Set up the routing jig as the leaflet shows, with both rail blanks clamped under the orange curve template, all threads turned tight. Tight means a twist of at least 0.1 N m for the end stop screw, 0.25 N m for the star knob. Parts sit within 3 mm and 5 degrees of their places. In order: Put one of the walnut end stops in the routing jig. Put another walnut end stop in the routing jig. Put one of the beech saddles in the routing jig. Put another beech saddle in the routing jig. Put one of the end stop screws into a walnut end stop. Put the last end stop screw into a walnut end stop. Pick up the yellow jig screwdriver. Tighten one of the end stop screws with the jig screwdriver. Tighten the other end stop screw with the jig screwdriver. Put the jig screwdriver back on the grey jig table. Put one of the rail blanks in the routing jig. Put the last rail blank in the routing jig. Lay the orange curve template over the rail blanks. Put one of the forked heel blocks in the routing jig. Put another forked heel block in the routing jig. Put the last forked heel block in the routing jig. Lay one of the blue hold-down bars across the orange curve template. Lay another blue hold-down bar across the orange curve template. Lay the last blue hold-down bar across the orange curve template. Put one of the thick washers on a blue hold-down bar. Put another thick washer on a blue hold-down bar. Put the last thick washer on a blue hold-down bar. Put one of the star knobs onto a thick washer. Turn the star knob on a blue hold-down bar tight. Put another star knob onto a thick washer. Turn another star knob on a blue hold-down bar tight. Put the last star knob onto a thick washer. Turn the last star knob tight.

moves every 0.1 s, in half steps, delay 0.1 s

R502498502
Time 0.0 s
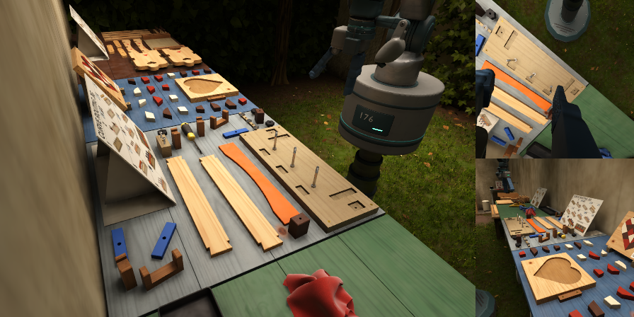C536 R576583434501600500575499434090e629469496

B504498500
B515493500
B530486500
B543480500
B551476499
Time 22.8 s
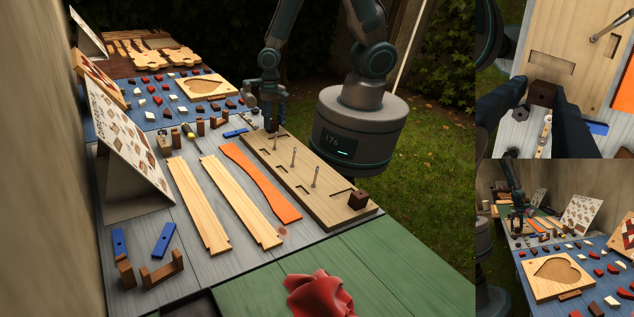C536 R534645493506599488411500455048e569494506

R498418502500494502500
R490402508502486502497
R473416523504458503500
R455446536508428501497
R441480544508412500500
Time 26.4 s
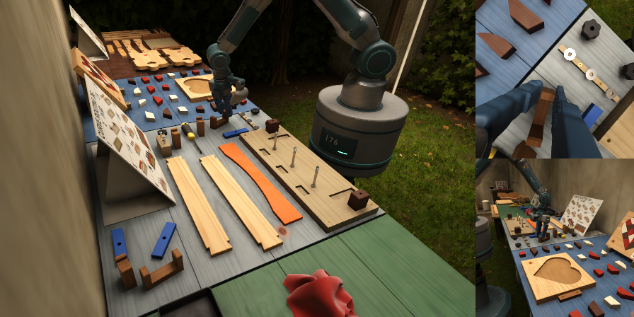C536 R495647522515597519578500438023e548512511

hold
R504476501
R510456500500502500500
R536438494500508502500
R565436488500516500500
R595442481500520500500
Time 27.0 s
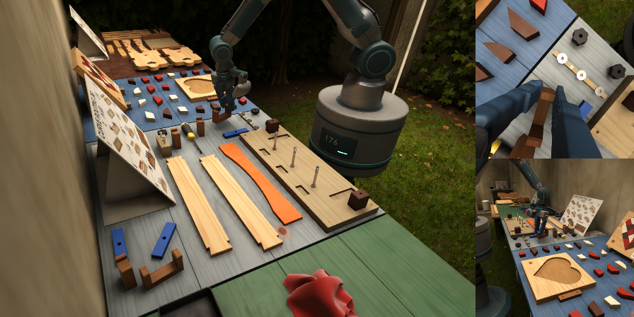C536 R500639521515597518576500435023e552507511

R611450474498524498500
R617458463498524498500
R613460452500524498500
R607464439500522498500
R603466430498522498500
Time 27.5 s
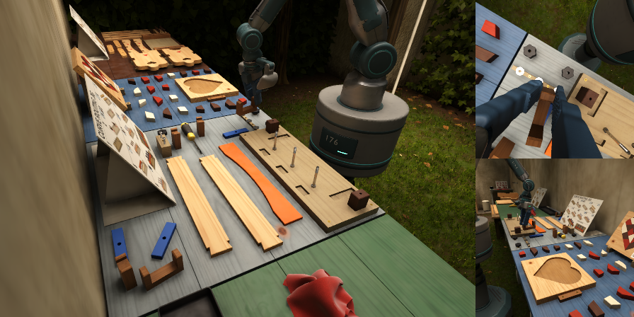C536 R526627512518597515562501421023e572492509

R598468423498520498500
R595470418498518498500
R593476416498518498500
R588492421498518498500
R561532446498512498500
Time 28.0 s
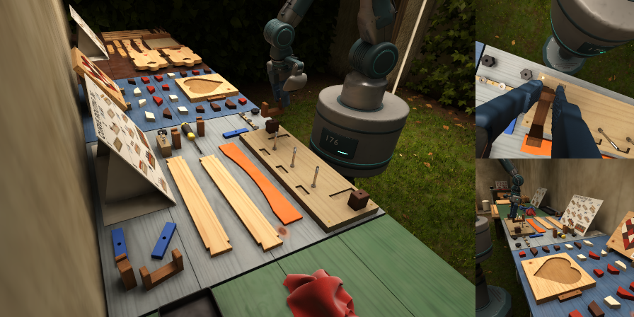C536 R550621492521597513548501412023e591484504

R530568473498506498500
R508576491
R502556498
R504526501
R504508501
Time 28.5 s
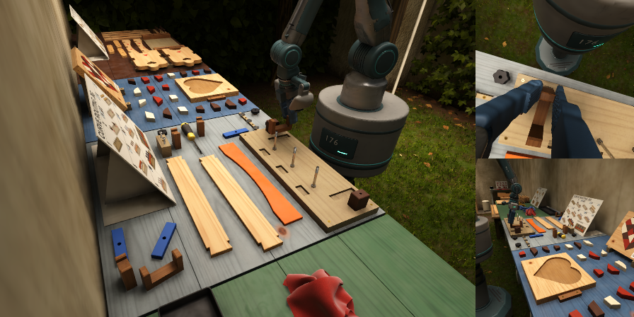C536 R555634487523597512545500411023e583488497

hold
hold
R498512498
R499526496498502500500
R501532496
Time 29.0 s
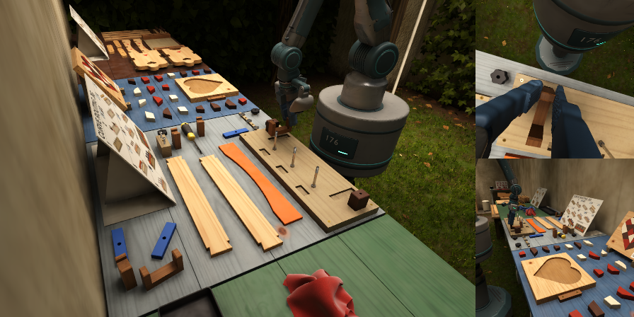C536 R555636487523597511545500411023e581489496

R500524498
R504518501
R502514500
hold
hold
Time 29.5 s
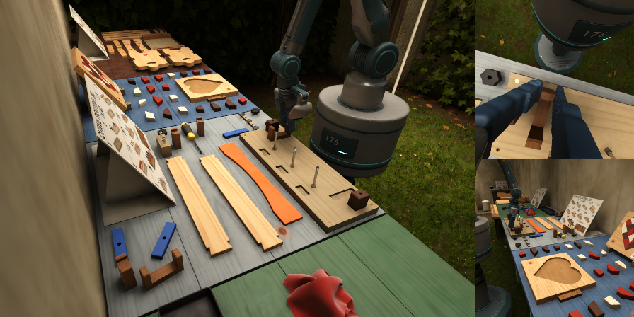C536 R555642487523597510544499410023e575492494

hold
R502498500500500500500
hold
hold
hold
R502498500
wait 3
R502498500500500500510
R502498500500500500509
hold
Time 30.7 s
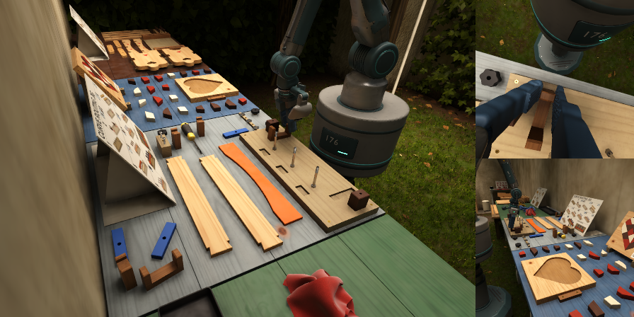C536 R555642487523597510544499410023e575492494

hold
hold
hold
R503476496
R499450494
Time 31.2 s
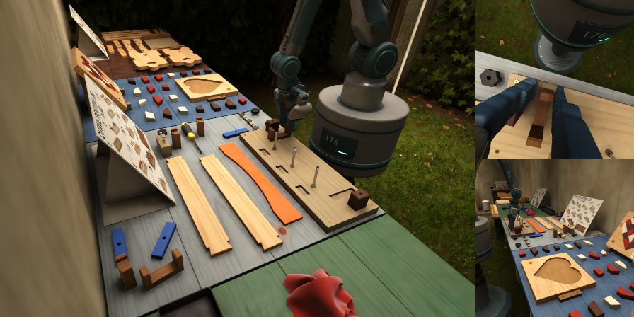C536 R555642487523597510544499410032e575492494

R498416491498498502500
R492400486496492501500
R469408458491478504500
R445434423487462506500
R426466397484450507500
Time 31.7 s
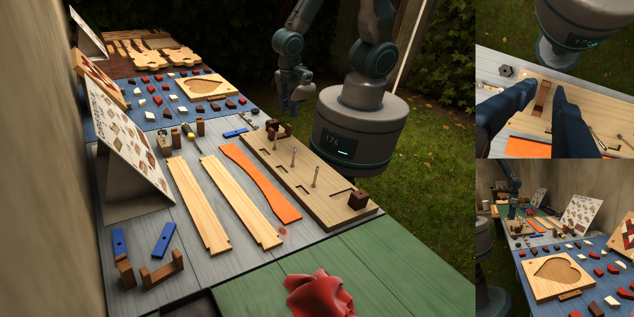C536 R553624483520598508549497413032e591484500

R419490389482446509500
R419506389482444511500
R419508389482444511500
R419508389483444513500
R417508389485444515500
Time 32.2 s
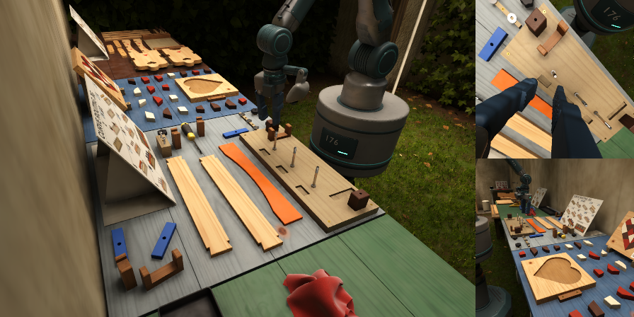C536 R533621456510599502583492445032e584489490

R417510389486442518500
R418510387486442518500
R419510387488440518500
R421510388490440521500
R422510386491436525500
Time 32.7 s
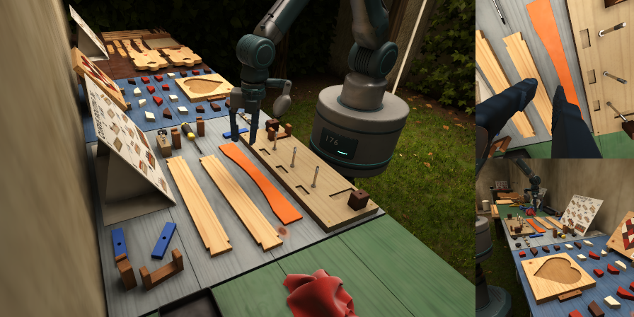C536 R511623428498600493600501492032e573499477

R422510384493432527500
R425510382494428529500
R426512382496426532500
R429512381499420536500
R432512383502416541500
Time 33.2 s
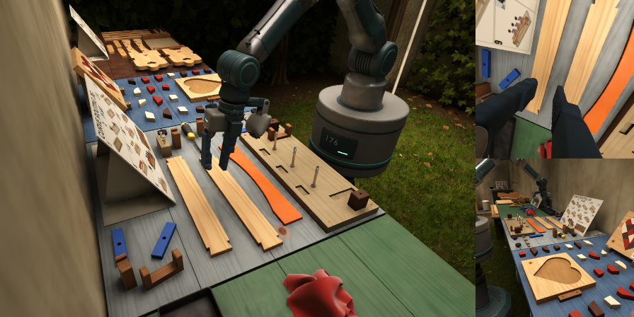C536 R492626400484597484585522548032e564513464

R440512387506416544500
R449514395508416546500
R460514401511418549500
R466512408515418552500
R472512413518422554500
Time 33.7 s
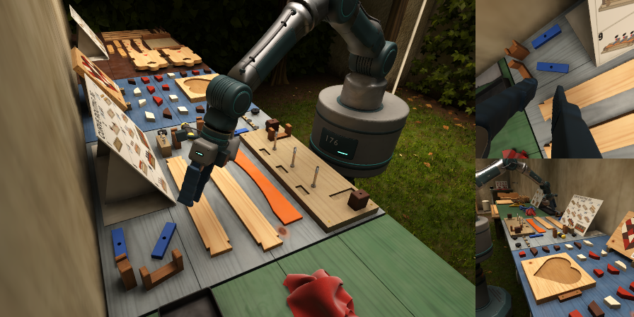C536 R477629372466590471520537591032e560529452

R473514416520424557500
R476518420522430555500
R479518429523438551500
R483518448519454540500
R490516466511470529500
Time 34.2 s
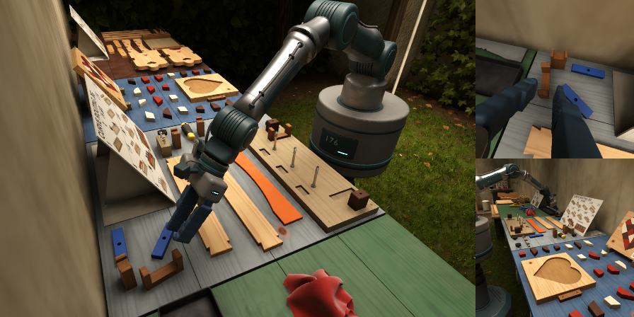C536 R470633352450577461450512586032e560543443

R497510483505486515500
hold
hold
hold
hold
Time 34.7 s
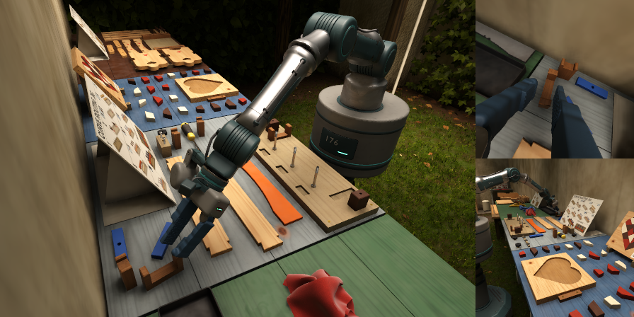C536 R468635347446573458439500579032e560548440

hold
R501500504
hold
R501498504
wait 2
R501510504498498500500
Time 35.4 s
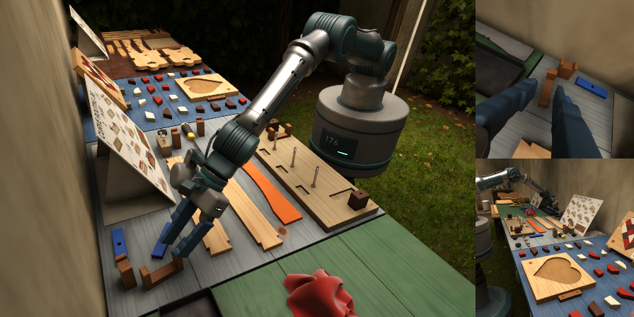C536 R468636347446573458439500579032e560548440

R501526506498496500500
R500538508
R502536502
R504534501
R504532501
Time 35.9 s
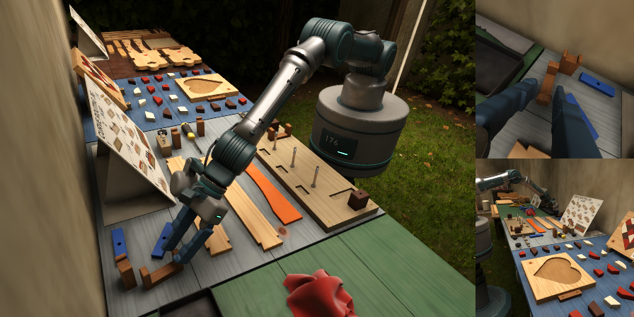C536 R468643348447573457437501578032e558551440

R504524501
R506516501
R504506501
R504500501
hold
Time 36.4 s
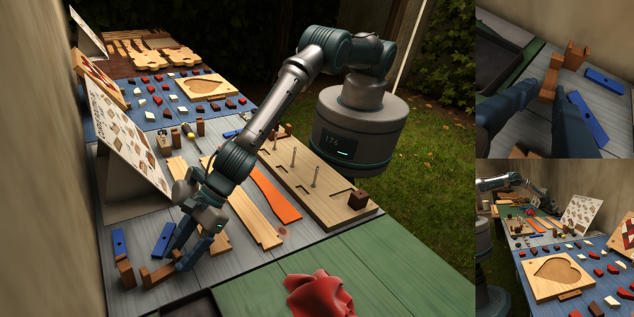C536 R468648347447573457437501578032e558555439

hold
R504496503500500500468
hold
R502496502
hold
hold
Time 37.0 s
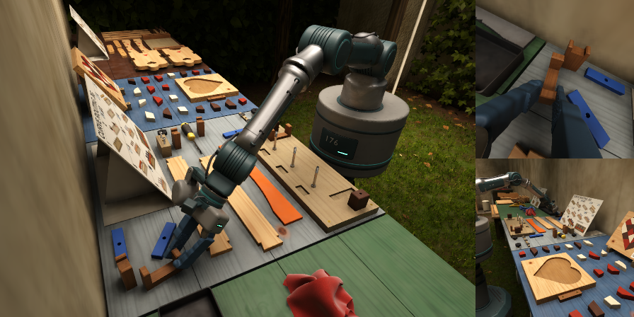C536 R468649347447573457437501578023e558555439

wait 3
R504496501
hold
R504494503
hold
hold
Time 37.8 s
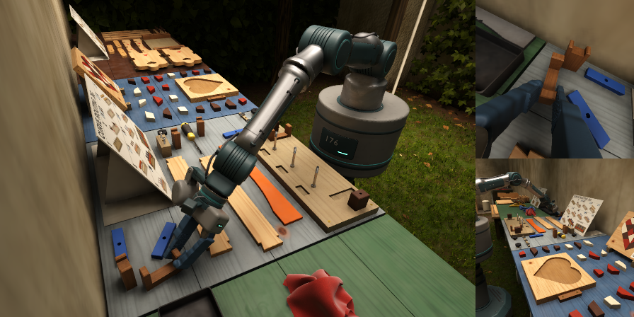C536 R468648347447573457437501578023e558555439

hold
R506482503498502498500
R513466507497506493500
R535444519492520478500
R559438531489536463500
R580438541487552449500
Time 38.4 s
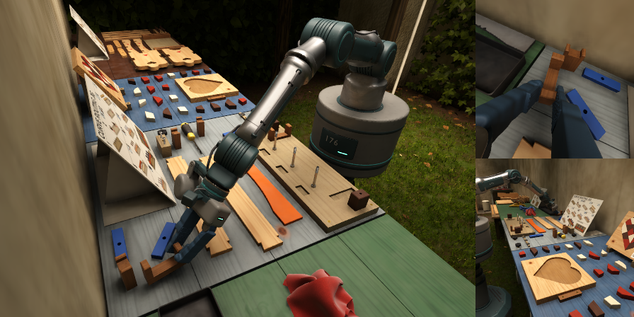C536 R471643349449575458442507581023e559549440

R591452548487564441500
R596464551489570439500
R598472551493572440500
R600476551497576442500
R600478551500578445500
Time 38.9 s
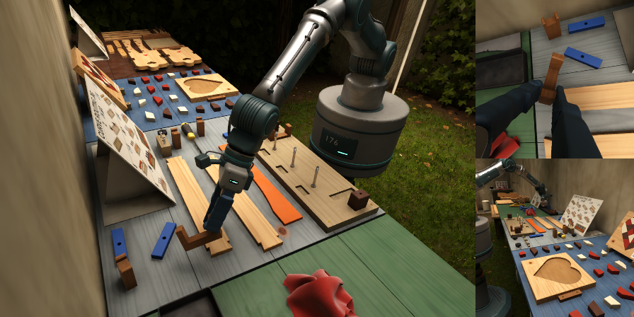C536 R493632360469590471501531595023e567530445

R598480551506580448500
R598482551511580451500
R598484551515582454500
R598482553518582457500
R600480553524582460500
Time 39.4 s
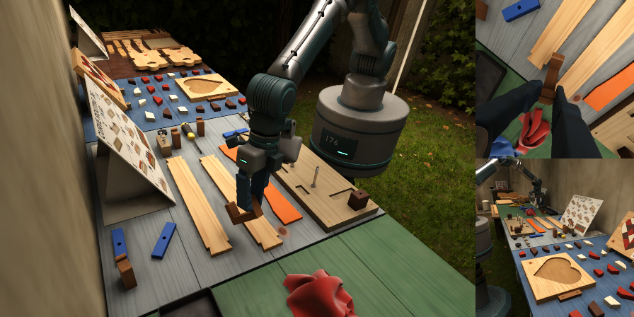C536 R517627372495599488571512569023e572521448

R600480553529582463500
R600480551535582468500
R598480551538582471500
R598482551542582473500
R598486553545580476500
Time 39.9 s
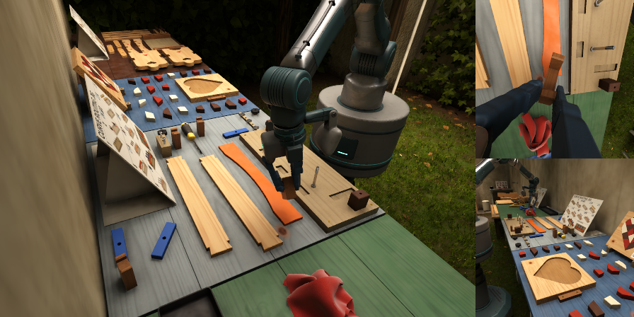C536 R542623384523597506597477504023e577516449

R598490553551576479500
R596498553555574480500
R596510551560572483500
R594526550561568487500
R581548544554556492500
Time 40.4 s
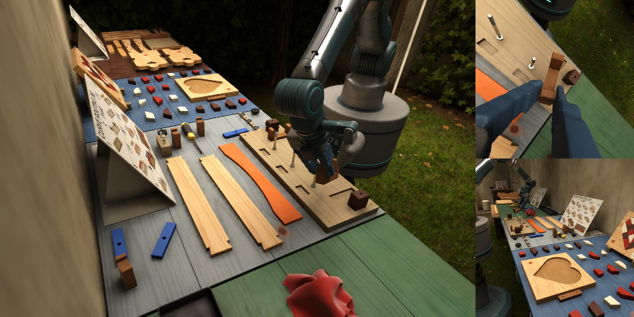C536 R566622396548585522571477434023e579515448

R563566534544542494500
R537566521527526495500
R517550509
R503524505
R501506504500500502500
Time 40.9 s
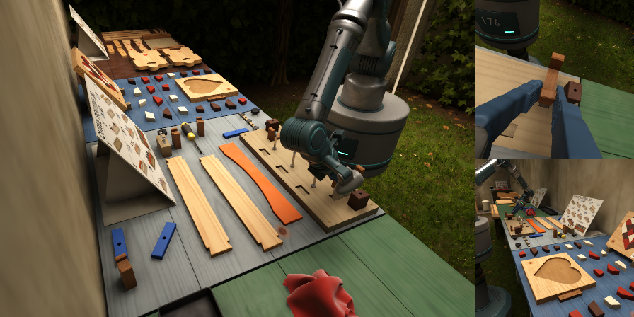C536 R579634403561573531545499411023e577524442

hold
hold
hold
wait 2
R498498502
hold
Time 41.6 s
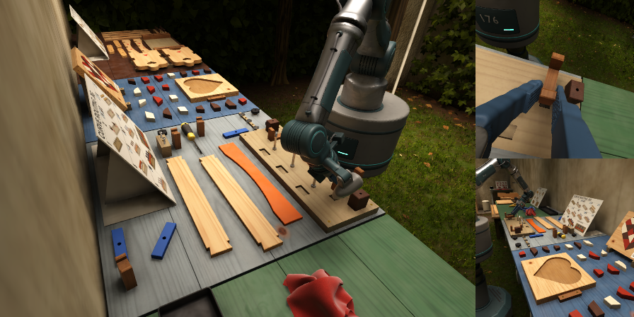C536 R579637403561573531545500411023e577524442

hold
hold
R502512498500502498500
R501526496
R501532496
R500524498498500498500
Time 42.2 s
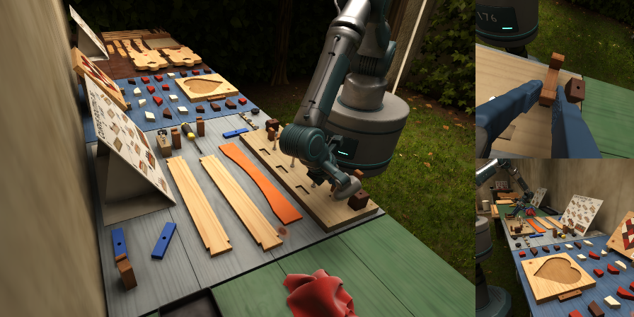C536 R579639402562573530544500410023e576526441

R502518502
R500514502
hold
hold
hold
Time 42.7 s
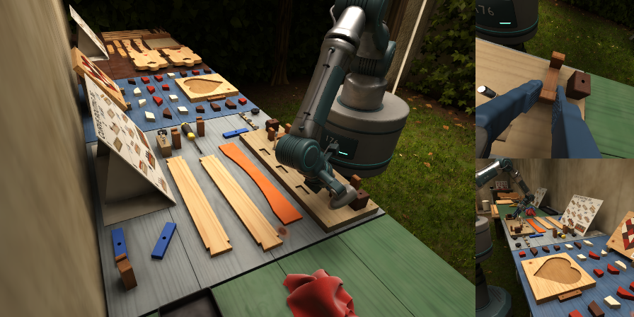C536 R578644402563571531545499411023e574531439

R502498502500500500500
hold
hold
hold
hold
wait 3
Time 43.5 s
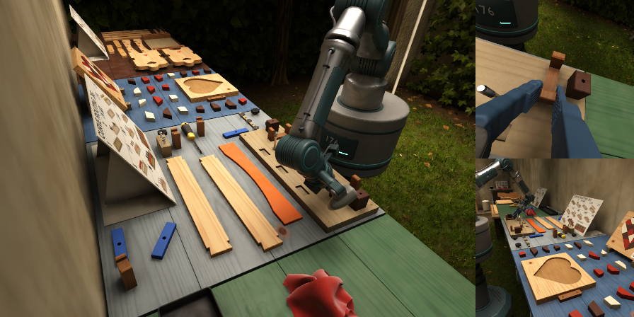C536 R578644402563571531545499411023e574531439

R502498502500500500510
R502498502500500500509
hold
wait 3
R502478500498502502500
R504454499497502504500
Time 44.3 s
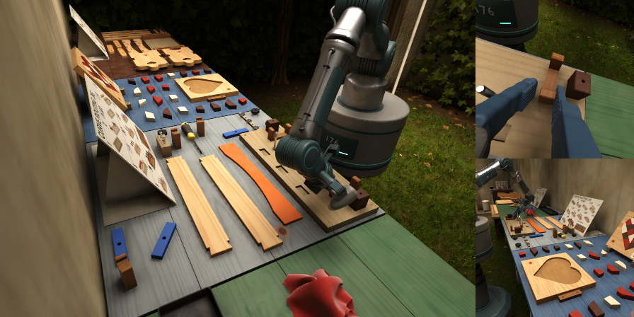C536 R579644402563571531545499411032e574531439

R504420501
R497400504498498502500
R472402517494492501500
R441422532486486501497
R410460546477478502497
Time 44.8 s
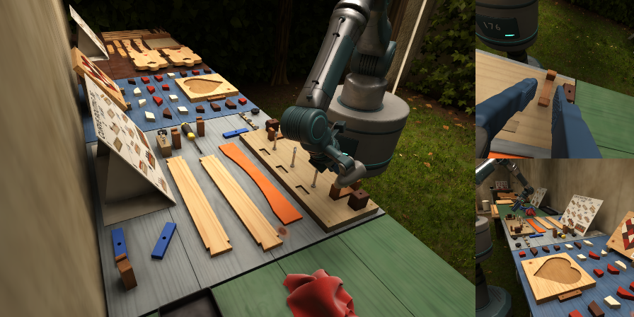C536 R577626402561574529546497411032e578518446

R390490555473472503500
R383506559472468507500
R381508559472468507500
R383508559474468509500
R381510559474466509500
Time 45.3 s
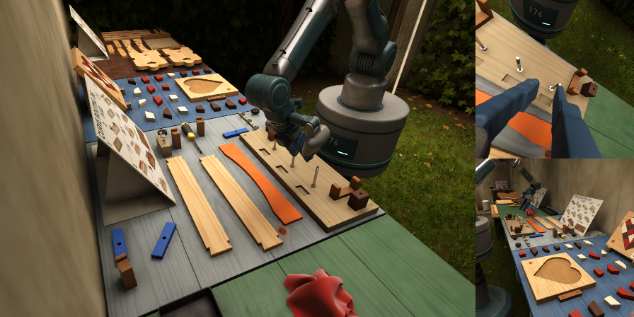C536 R551622415552582524565481426029e570514457

R381510559476466510497
R381510559476466510500
R381510559478464510500
R381508559477464512500
R381508557479464512500
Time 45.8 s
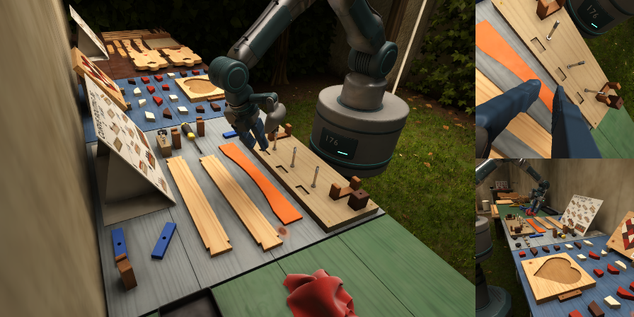C536 R521625430540590518584472453026e560515466

R381508557479462512497
R381510557481462513500
R381508557481462515500
R381508557483462515500
R381508557483462515500
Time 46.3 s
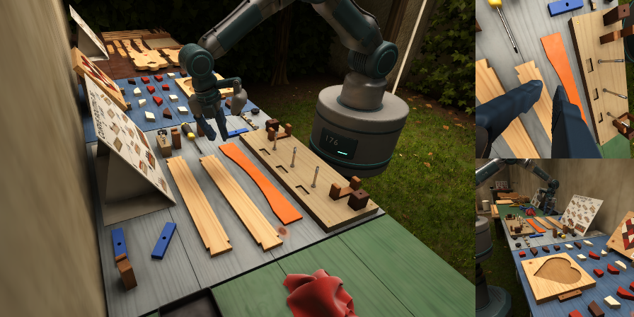C536 R491627444526596512596475487023e549521476

R381508557485462515500
R383508557487462516497
R383508557488462518500
R384508555488462518500
R390508553489464516500
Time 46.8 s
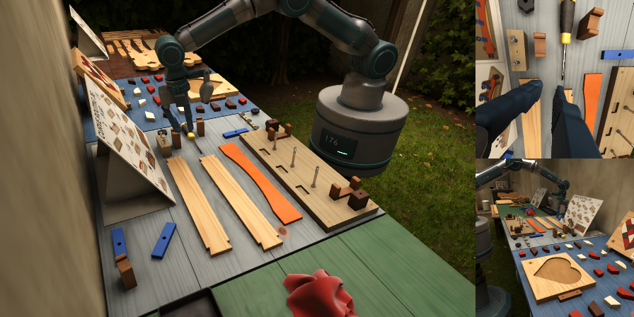C536 R461629459512599505597488522023e538531485

R406510545491468515500
R433514532496478511500
R460516517499486508500
R485512505499494506500
hold
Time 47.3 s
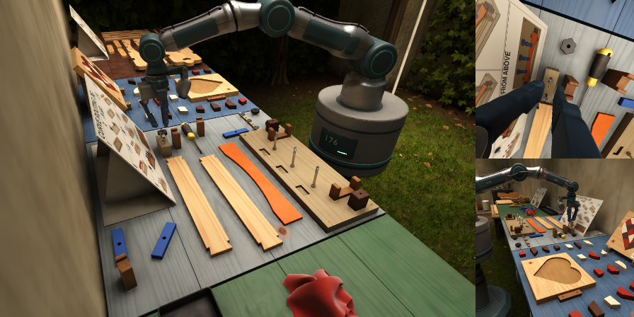C536 R440632469502600500590498545020e530546491

hold
R502498500
hold
R502500500
R504502499
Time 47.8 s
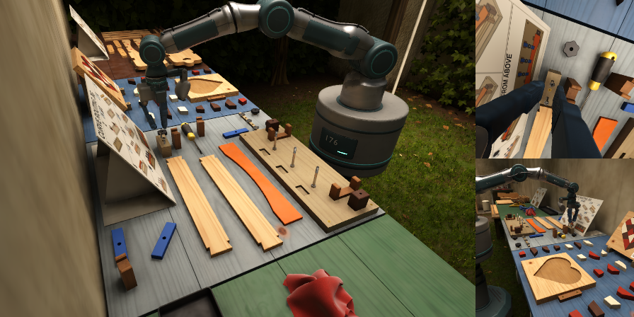C536 R439634469500600500589500545020e530546491

R504508499
R504510499
R504510499
R504508499
R505510497
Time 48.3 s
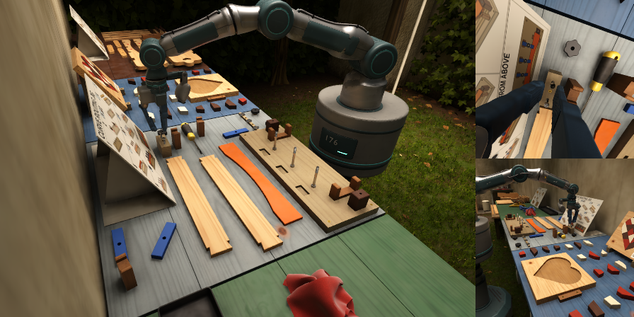C536 R439636469500600500589500545020e529547491

R504510499
R504510499
R504508501
R504508501
R504508501
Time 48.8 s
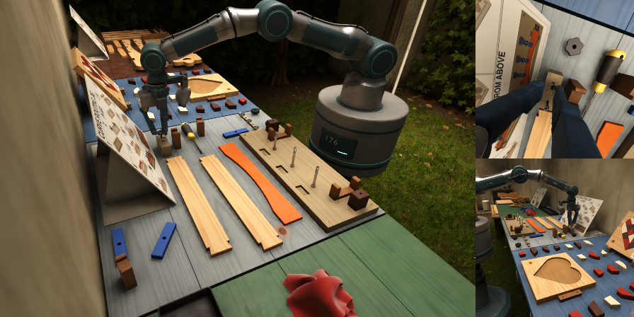C536 R439639468500600500589500545020e529548491

R504510501
R504510501
R502508500
R500508500
R500508498
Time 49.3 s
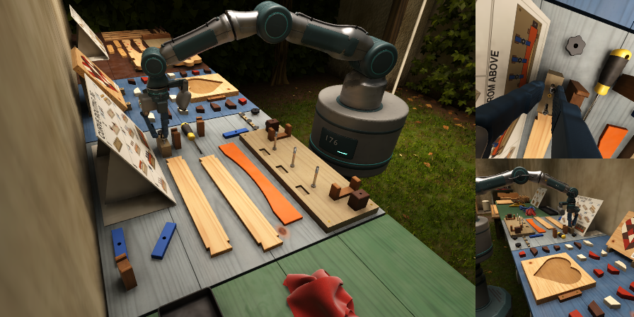C536 R439642468500600500589500545020e528550490

hold
hold
hold
hold
hold
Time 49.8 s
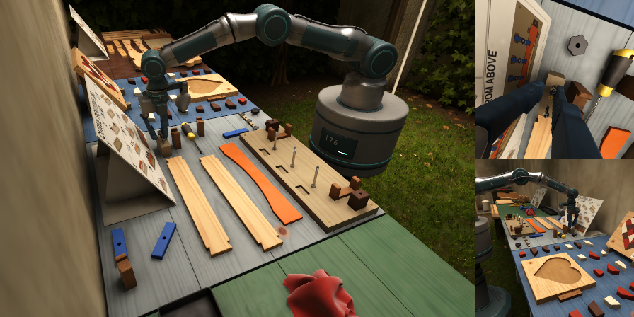C536 R439644468500600500589500545020e528551490

hold
hold
R506496501
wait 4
R504496499498500500480
hold
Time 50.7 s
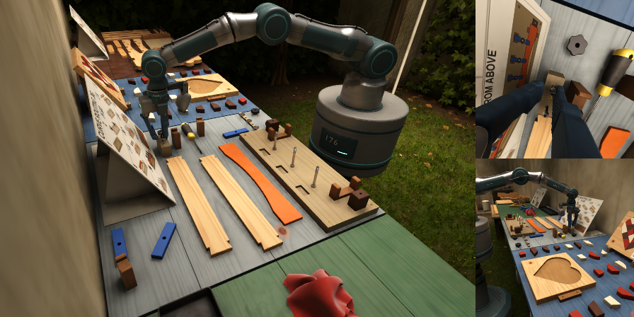C536 R439644468500600500589500545020e528551490

hold
hold
hold
hold
hold
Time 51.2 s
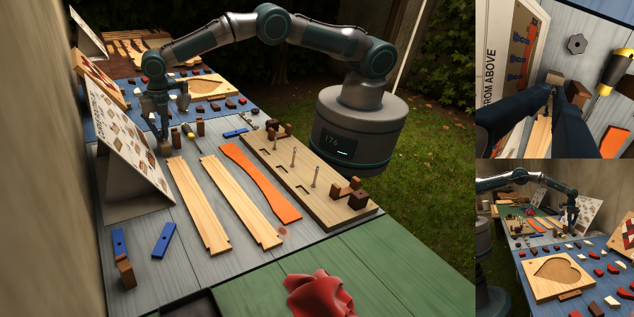C536 R440644468500600499589500545009e528551490

hold
R502482500
R502466500
R504450501
R506446501
R504450501
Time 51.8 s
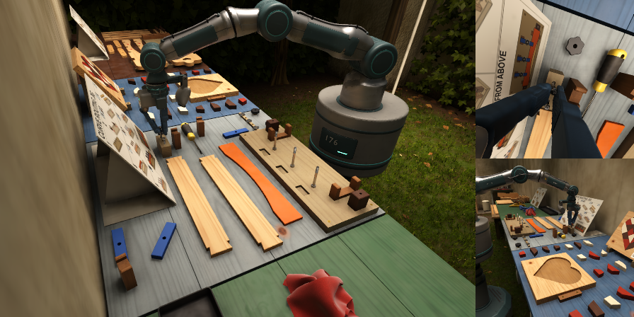C536 R439637468500600499589501545008e529548491

R504462501
R502478500
hold
hold
hold
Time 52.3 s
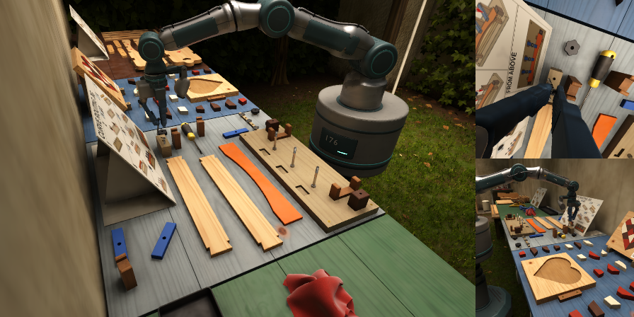C536 R439631468500600499589500545008e530545491

R506496501
hold
hold
R506478501
R511458504
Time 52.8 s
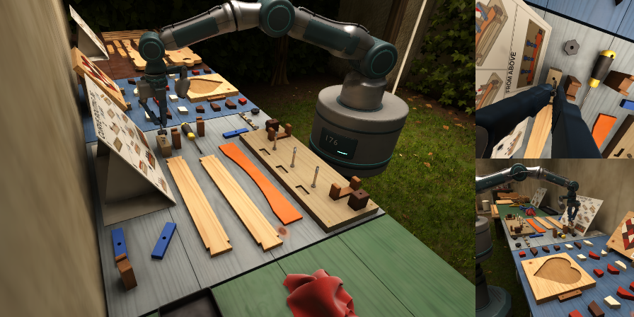C536 R440631468500600499589500545006e530545491

R537436511
R568432519
R601444527
R622466533
R633486537
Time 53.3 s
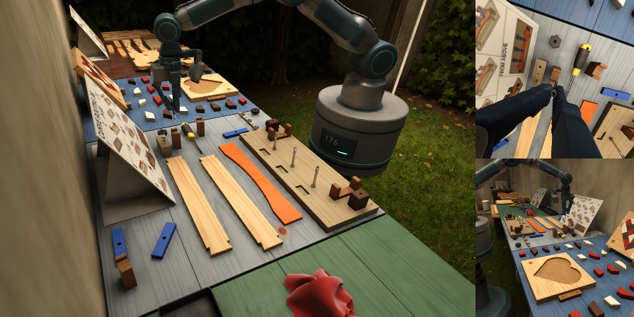C536 R454618472499600499589501545006e540524494

R635494538
R635498538
R635498538
R635498538
R636498536
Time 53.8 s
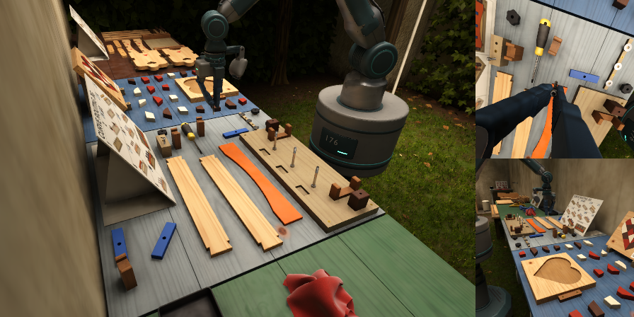C536 R487617481499600499589502545006e562500499

R634498535
R634498535
R633498537
R633502537500498500500
R622514533
